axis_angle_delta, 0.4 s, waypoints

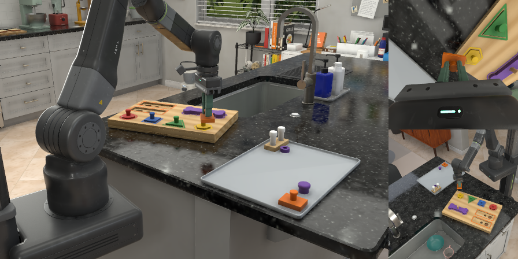R 555 111 114, 0 0 -100, 31 95 0, 18. Base. Camera -248 -881 531, 56 75 -35, 80 -60 -1

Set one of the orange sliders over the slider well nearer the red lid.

position: -1.7 15.2 0.0; rotation: 0.01 0.00 1.00 25.5; gripper: 0.0
base: 0.0 0.0 0.0
